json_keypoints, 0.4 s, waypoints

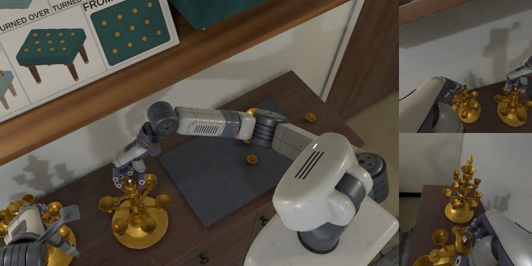R 517 132 252, -33 24 -91, 65 76 -3, 18, tips 16 24 124, 16 68 125, 7 45 62, -10 42 56, -22 42 51. L 400 361 521, 0 -34 -94, -100 0 0, 96, tips 15 12 123, 21 -106 124, 4 -106 125, -13 -107 122, -28 -104 102. Base. Camera -28 391 1351, 41 -39 -83, -68 -73 1
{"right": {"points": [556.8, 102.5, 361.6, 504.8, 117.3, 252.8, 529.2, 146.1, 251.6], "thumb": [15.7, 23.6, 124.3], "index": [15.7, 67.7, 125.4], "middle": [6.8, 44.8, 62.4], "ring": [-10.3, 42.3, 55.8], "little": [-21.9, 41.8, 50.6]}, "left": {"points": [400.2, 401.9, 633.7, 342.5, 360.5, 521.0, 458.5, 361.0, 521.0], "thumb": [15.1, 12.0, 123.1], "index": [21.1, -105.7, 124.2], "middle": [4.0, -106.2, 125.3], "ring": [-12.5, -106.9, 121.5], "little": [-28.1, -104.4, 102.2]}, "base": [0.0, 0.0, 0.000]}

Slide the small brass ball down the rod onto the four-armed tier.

{"right": {"points": [556.6, 102.6, 357.6, 509.7, 123.3, 248.6, 524.2, 140.4, 247.9], "thumb": [18.3, 46.5, 118.2], "index": [18.6, 45.8, 118.2], "ring": [-10.3, 43.0, 55.8], "little": [-21.3, 41.4, 51.2]}, "left": {"points": [399.9, 401.0, 634.1, 342.2, 360.9, 520.9, 458.2, 361.3, 521.0]}, "base": [-0.1, -0.6, 0.000]}
